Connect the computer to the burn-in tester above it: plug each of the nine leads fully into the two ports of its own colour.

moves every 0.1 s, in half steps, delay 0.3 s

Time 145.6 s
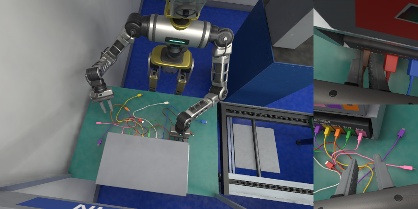C570 R442696311519576438405500470027e430698402 L541732273495588453401501512011e599693343

L501502504
hold
hold
L499500504500500500511
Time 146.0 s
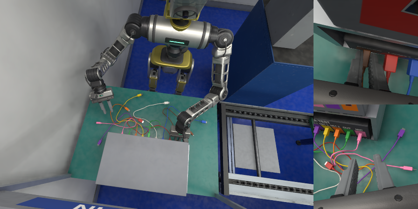C570 R441696310519576438405500470027e430698402 L541732273494587451401500512011e601694344

hold
L501500502
hold
R504502499500498500497 L502498501
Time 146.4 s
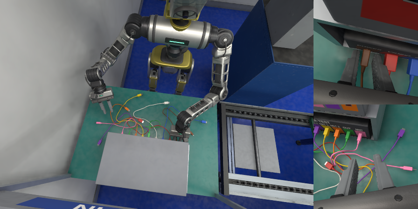C570 R441696310519576438405500470027e430698402 L540732274494587451401500512022e601695344

R523506500507488502500 L505478511
R546512503512476505495 L510458524502504499500e524490496
R569520503517466508500 L525440535506524498500
R585526503521458511494 L542432541508546498500
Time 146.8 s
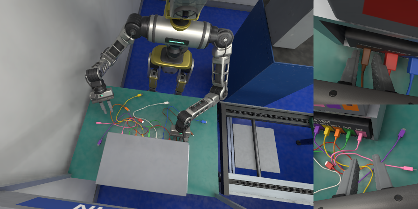C570 R443697310521578441406500467024e430697401 L541730275494587451401500512022e602695344

R589530502522452515500 L558432539510556497500
R587536502520450515496 L568436538509560496500
R583544503519452518500e506480443 L574440537509560494500
R575554503518452520500e503478448 L577442536509560494500
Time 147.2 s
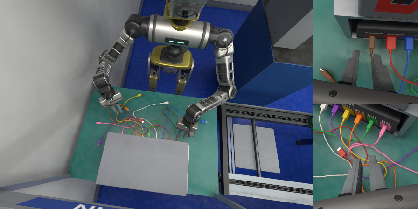C570 R460702310529587460420499440013e429694390 L549716283482589458408500539022e616689344

R557568504515456519500 L579444533509560494500
R544580501513462517500 L576448532507556494500
R529582499507476511500 L562458525505546495500
R518578499501492504503 L544472518503532495500
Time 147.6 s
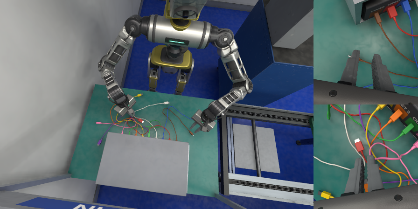C570 R476714311526595483446499416007e432691379 L566704291472592474434500575022e633678348

R508560500500500500503 L523486509503518497500
R504538499499500498496 L507494502
R501518498 L502500499
hold
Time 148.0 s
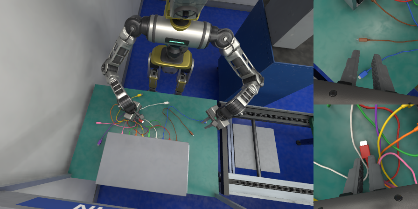C570 R481730311523597488455500411010e436695379 L576697295469594484455500589022e640671351

hold
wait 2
R502512501500502500525
R504524501
R508530500
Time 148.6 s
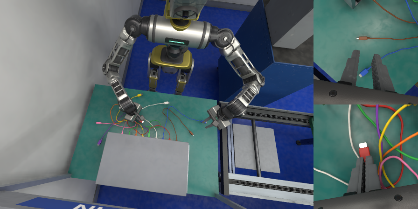C570 R481732310523596488455500411003e436695380 L576697295469594485455500589022e640671351

R508528498
R504524499
R504518499
hold
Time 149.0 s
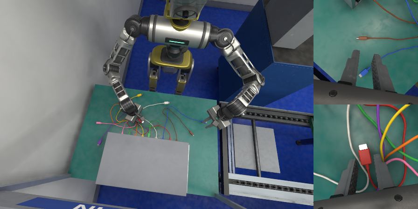C570 R482737310523596488455500411028e437697381 L576697295469594485455500589022e640671351

hold
R500500500500502500472
hold
R500500500500500500500
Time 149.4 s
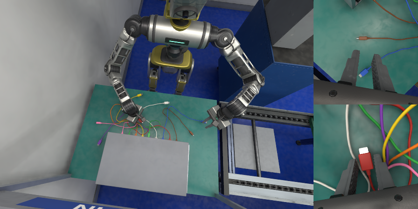C570 R483740310523597488455500411028e438697381 L576697295469594485455500589022e640671351

hold
hold
hold
R504482501
R514464507500502500500
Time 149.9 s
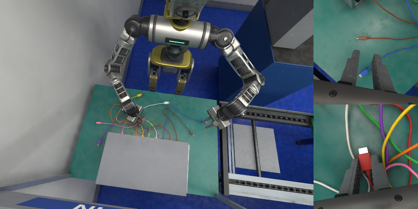C570 R483740310523597488454500411019e438697381 L576697295469594485455500589022e640671351

R531464515500506500500
R547476523500512500500
R557486529500516500500
R560490532500518500500
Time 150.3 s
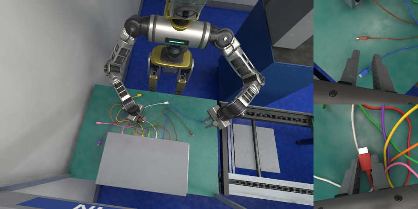C570 R486734312523597487452500412019e439697380 L576697295469594485455500589022e640671351

R565494535500518500500
R567494534502520499500
R572490529502526499500
R574484524500530500500
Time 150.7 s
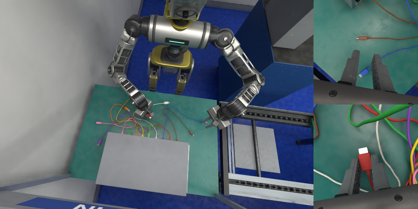C570 R499732318521597484441499419019e445701381 L576697295469594485455500589022e640671351

R577474517500532500500
R577466509500536500500
R578458498500542500500
R577454493500544500500
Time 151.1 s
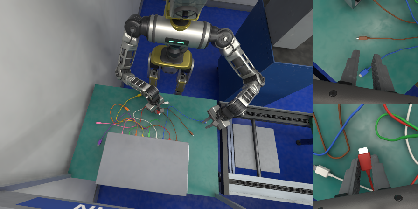C570 R515729324517597481425500433019e457706379 L576697295469594485455500589022e640671351

R572448481500544500500
R567444472499544498500e563460430
R557442456498542499500e529432406
R541442444500538500500e522422408
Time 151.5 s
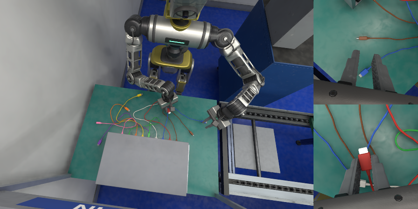C570 R531719322510597476408500460019e477705371 L576697295469594485455500589022e640671351

R529444435501532498500e524422424
R518448427499526498500e514420432
R509450421498522499500e504414437
R504454418500520500500e500410444
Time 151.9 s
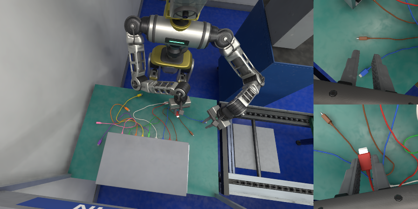C570 R541706311503597475401500488019e484690353 L576697295469594485455500589022e640671351

R502458421500518500500e506410453
R501466425499516498500e507420465
R499482434499514498500e509436477
R498502443498510501500e513454486
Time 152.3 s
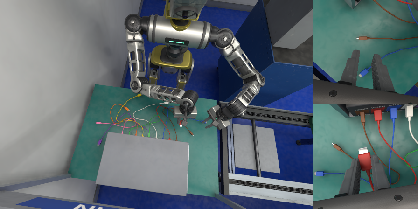C570 R542696294498597474400499504019e485670341 L576697295469594485455500589022e640671351

R498518459498504501500e511480495
R497524474
R499518488
R499506496
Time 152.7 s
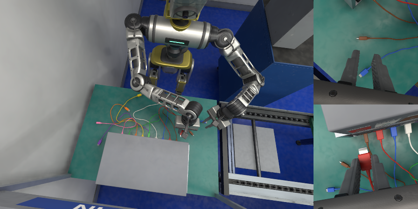C570 R542696281497597474401500511019e488660337 L576697295469594485455500589022e640671351

hold
R500500500
hold
R498502492498502501500
R494502485496502499500
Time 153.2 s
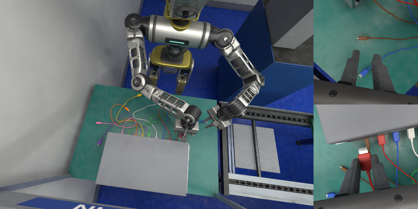C570 R542698280497596474401500511019e488660337 L576697295469594485455500589022e640671351

R494500485
R496500486
R500500485
R500500485
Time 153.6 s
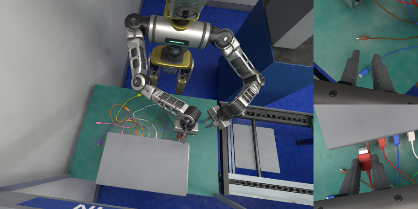C570 R541698277497596472401501512019e488660337 L576697295469594485455500589022e640671351

R497500482
R496500476
R496502468
R495502466
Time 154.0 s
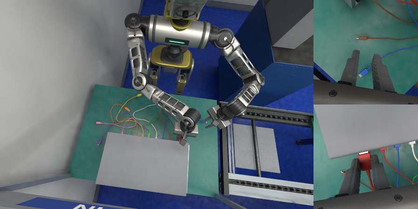C570 R541698275497596473401500512019e490659337 L576697295469594485455500589022e640671351

R495502466492500500500 L501502496500500500500
hold
R498502484
R498502494
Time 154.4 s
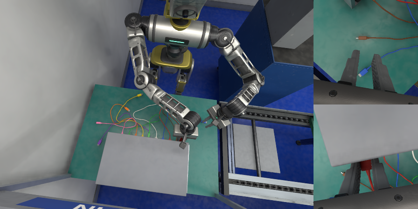C570 R541698274497597475401500512019e492657337 L576697295469594484455500589022e640671351

R500502500
R501502504
R501502504
hold
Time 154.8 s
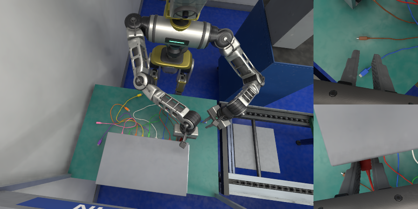C570 R541698274497596473401500512019e490658337 L576697295469594485455500589022e640671351

R501500504
hold
R501500504502500499511
hold
hold
